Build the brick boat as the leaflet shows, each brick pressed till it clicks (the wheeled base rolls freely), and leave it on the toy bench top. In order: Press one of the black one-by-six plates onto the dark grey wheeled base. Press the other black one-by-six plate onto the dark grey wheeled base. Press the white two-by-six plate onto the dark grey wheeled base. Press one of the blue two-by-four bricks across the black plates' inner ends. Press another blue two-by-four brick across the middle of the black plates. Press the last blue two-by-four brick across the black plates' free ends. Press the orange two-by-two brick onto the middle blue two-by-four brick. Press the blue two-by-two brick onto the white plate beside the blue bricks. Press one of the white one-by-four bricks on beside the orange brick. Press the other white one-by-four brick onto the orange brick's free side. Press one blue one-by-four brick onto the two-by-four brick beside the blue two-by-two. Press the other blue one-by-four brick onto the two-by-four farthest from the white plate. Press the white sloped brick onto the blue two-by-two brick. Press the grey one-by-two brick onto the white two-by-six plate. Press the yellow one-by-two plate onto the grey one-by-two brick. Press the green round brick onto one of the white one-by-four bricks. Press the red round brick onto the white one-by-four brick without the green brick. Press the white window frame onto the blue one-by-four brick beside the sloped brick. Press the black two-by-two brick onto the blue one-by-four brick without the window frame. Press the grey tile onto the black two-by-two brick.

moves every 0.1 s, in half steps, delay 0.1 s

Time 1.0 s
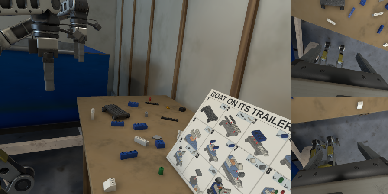C516 R434537393500600500545500411110e412495325 L431527469500600500546500411110e379484518

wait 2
R498500502502502500500
R496500506504506502500
R497500510506510502500
R495500514508514502500e496498498
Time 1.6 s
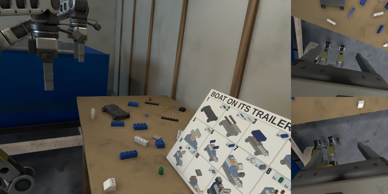C516 R433537394499600502543502410110e412495325 L431527469500600500546500411110e379484518

R491500517510518503500e492496496
R489500521514522505500e490498495
R489498525516524507500e489502491
R490496529519528509500e490502493
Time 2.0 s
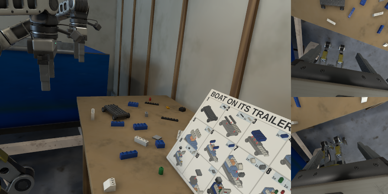C516 R431536399497599513526513404110e410494324 L431527469500600500546500411110e379484518

R486494533521534511500e490502493
R486492535523538513500e487504491
R486490539525540517500e485502491
R484486541527544520500e485506491
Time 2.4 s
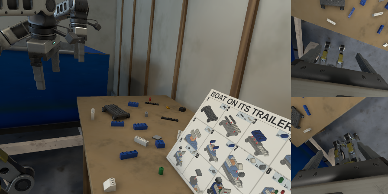C516 R428535406493595531497531405110e408495322 L431527469500600500546500411110e379484518

R484480543529548524500e483506491
R485474545530550528500e483506489
R487468547532552534500e485510489
R489462549534554540500e483510489
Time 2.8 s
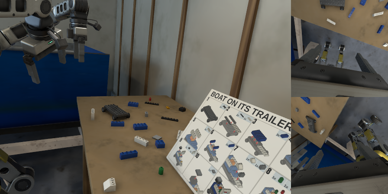C516 R425530415491585552460544420110e405495321 L431527469500600500546500411110e379484518

R491454549537556548500e483512487
R495446548541556558500e483516487
R499434546546558569500
R506422542551556581500
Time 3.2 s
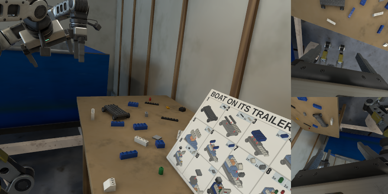C516 R424519426490561579416537461110e401498318 L431527469500600500546500411110e379484518

R518412533555552593500
R535408522556546601500
R553414509556538603500
R568428498554532603500
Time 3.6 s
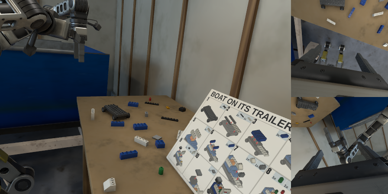C516 R431498432498511599406465502110e399506315 L431527469500600500546500411110e379484518

R580446491550528603500
R589468485546526604500
R597492482542524604500
R601516482538522606500
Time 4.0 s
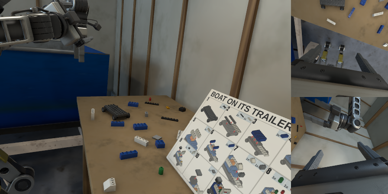C516 R448490429519484597451413495110e401511315 L431527469500600500546500411110e379484518

R599542484534520608500
R593566487528520611500
R582586491523522613500
R562602494516522611500e527520510
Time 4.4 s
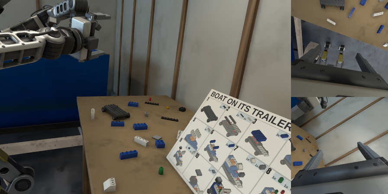C516 R469501426547489588529408473110e406517316 L431527469500600500546500411110e378484518

R540602496510522602500e523518509
R520590495503522588500e521510511
R506578492496522576500
R495568488492520567500
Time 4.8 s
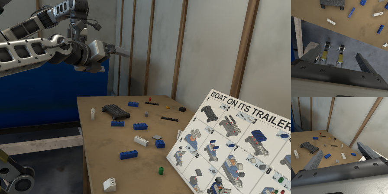C516 R476524425557528577579457457110e412521319 L431527469500600500546500411110e378484518

R485560485489520559500
R479554481487520555500e512496507
R473550478485520551500e515496509
R466546474483520549500e515500509
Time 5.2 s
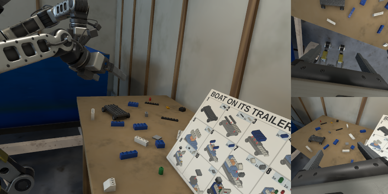C516 R472537421550557565583489446110e415520321 L431527469500600500546500411110e379484518

R462542472483520545500e515502509
R460534468480520541500e506478506 Le500498498
R458530464478518539500e504472504 Le500498498
R449530453472522544500e502474504
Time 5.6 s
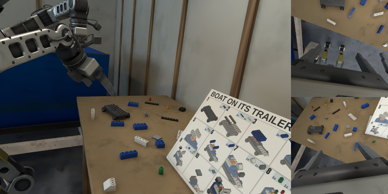C516 R465543416540575554578504437110e417519322 L431527470500600500546500411110e379483518

R440532439467528550500e502470506
R434524432465530550500e500468504
R434518430463530546500
R440510433466526540500
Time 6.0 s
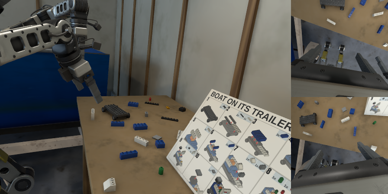C516 R457547408526589537568511427110e417517323 L431527469500600500546500411110e378484518

R459502452475516525500
R468500462479512519500e500484502
R472498466481512517500e500484502
R474496467483512513500e498488500
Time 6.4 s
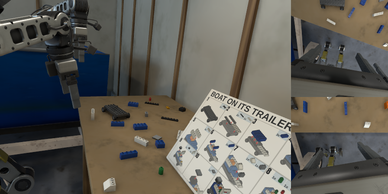C516 R447548397511598516555508417110e418513323 L431527469500600500546500411110e378484518

R476496471485510511500e498490500
R481494475487508511500e498488500
R483494479488506509500
R487496483490504507500
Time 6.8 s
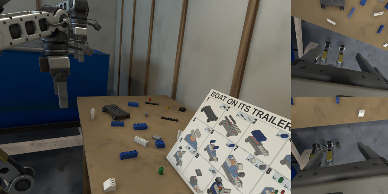C516 R442547391502600504547502412110e417510323 L431527469500600500546500411110e378484518

R491496486492504504500
R496498492
R498498496
R498500498
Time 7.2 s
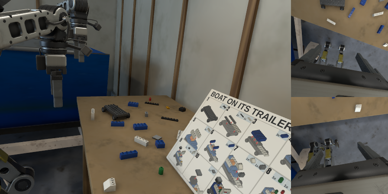C516 R440546389500600500546500411110e417510323 L431527469500600500546500411110e378484518

hold
hold
hold
B506500500
B518500499
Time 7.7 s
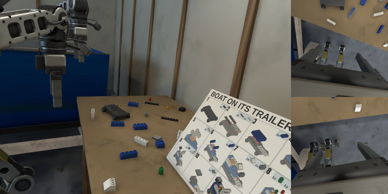C516 R440546389500600500546500411110e417511323 L431527470500600500546500411110e378484518

B533500497
B546500496
B554500496
B558500496
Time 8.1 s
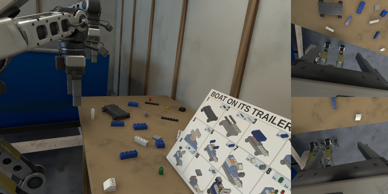C516 R454546395501600500545500411110e428511328 L445527476500600500545500411110e391484523

B557500496
B552499496
B543499496
B530500497
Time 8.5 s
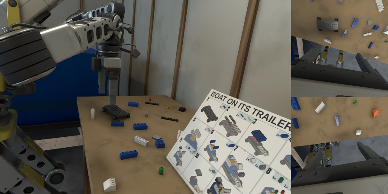C516 R476546405500600500544500410110e449511338 L468527486500600500544500410110e414484534

B516500499
B506500495
R498498498500500500500 B508500482
B517500464
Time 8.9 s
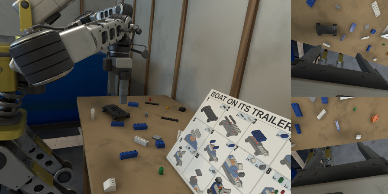C516 R481546405500600500541500409110e455510341 L475526486500600500541500409110e426484537

L504502500 B526499450
R502502498 B531498442
R500500498500502500500 B531498443
R500500500 B526499452
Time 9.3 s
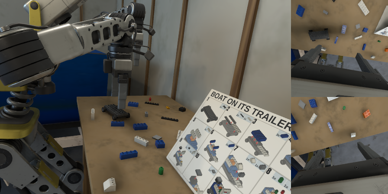C516 R484546395500600500528500404110e449511336 L490527476500600500528500404110e444484534

B517500467
B507500485
R498500502
hold
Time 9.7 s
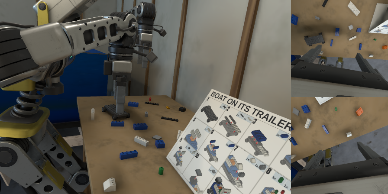C516 R485546389500600500519500402110e445511332 L498527469500600500520500402110e461484530

L500500502
hold
hold
L503508524500502500460
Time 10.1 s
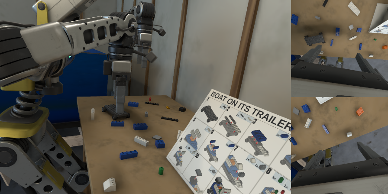C516 R485546389500600500519500402110e445510332 L498527470500600500520500402110e460484530

L509520552500506500460
L514536577500508500460
L517546595500510500462
L518554603500512500500e476534575
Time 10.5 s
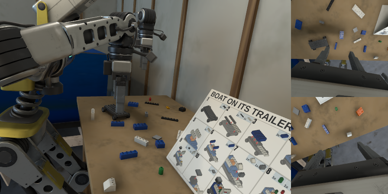C516 R485546389500600500519500402110e445510332 L500533482500600500516500401047e459487539

L518556607500512500500
L518556605500512500500
L518558605500512500500
L518560605502512500500
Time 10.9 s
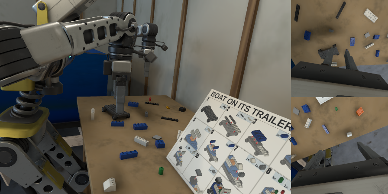C516 R485546389500600500519500402110e445510332 L505547509500600499505499400034e452499558

L518560605502510500500e470534544
L520560605500510500500e472530538
L520560603500512500500e476532531
L518562603502512500500e478534527
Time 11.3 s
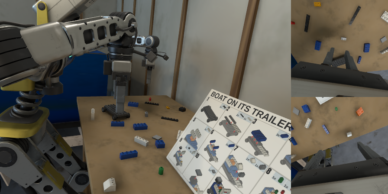C516 R485546389500600500519500402110e445510332 L509560532500600499496499400034e446506567

L518562603502512500500e483532521
L518562603500512500500
L518564601500510500500
L518566599500510498500
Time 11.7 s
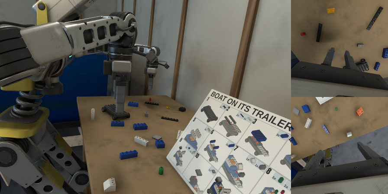C516 R485546389500600500519500402110e445510332 L513573552499600500489499401034e444512570

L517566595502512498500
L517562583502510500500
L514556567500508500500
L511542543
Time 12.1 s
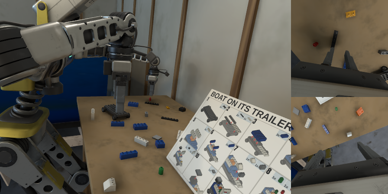C516 R485546389500600500519500402110e445510332 L517588574499600500481499402034e446522569

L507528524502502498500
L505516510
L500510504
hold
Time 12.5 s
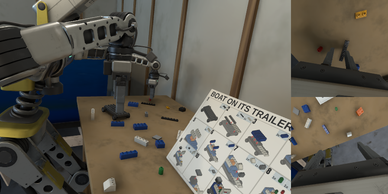C516 R485546389500600500519500402110e445510332 L518593577500600500480500402034e447524568

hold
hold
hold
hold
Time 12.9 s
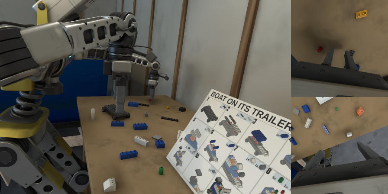C516 R485546389500600500519500402110e445510332 L518593577500600500480500402034e447525568

L485492489500502500500e483484515
L467484476
L454488469500502500500
L454498465
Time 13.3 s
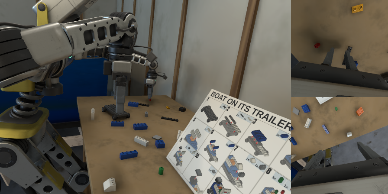C516 R485546389500600500519500402110e445511332 L513591574500600501479501402034e443522571

L464506472498502502500
L479508485
L490508493
L496506496
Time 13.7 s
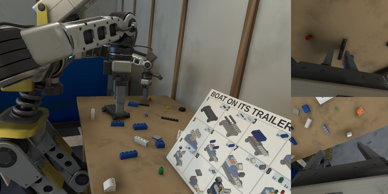C516 R485546389500600500519500402110e445511332 L506592569500600500478500403034e436521576

hold
hold
hold
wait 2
L492506496
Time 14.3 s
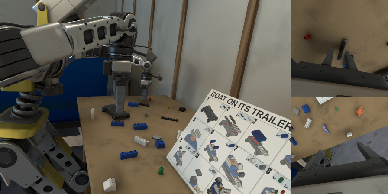C516 R485546389500600500519500402110e445511332 L506592568500600500478500403034e436521576

L483512491500502498500
L483522491
L488530493
L492538496
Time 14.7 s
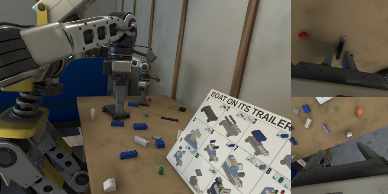C516 R485546389500600500519500402110e445511332 L503596567501600500477500403034e434522577

L496540500
L500530500
L502518500
hold
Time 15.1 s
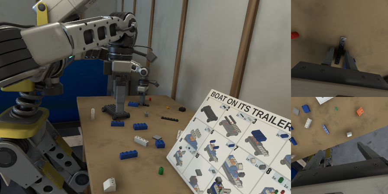C516 R485546389500600500519500402110e445511332 L502603567500600500477500403034e434526577

L500508500
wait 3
L500498500
L500488500e502486500
L502486500e502486500
